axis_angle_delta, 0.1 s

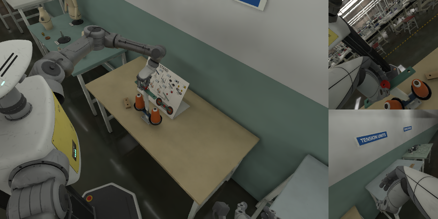R 565 -426 638, 51 57 -65, 74 -67 0, 36, tips 14 24 134, 26 77 136, 7 77 135, -11 43 71. L 509 423 329, 1 -1 -100, 95 32 0, 20, tips 15 -30 134, 25 -66 136, 6 -67 135, -11 -46 60. Base. Camera 307 -472 1192, 22 60 -77, 94 -35 0

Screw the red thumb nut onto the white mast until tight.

right position: 0.0 -0.1 0.0; thumb: 0.0 -0.1 0.0; index: 0.0 0.0 0.0; middle: 0.0 0.0 0.0; ring: 0.0 0.0 0.0
left position: 0.0 0.0 0.0; rotation: 0.06 0.03 -1.00 11.0; gripper: 0.5; thumb: 0.3 -3.9 -1.7; index: -0.3 2.3 -0.9; middle: 0.0 1.8 -0.8; ring: 0.0 0.0 0.0
base: 0.0 0.0 0.0
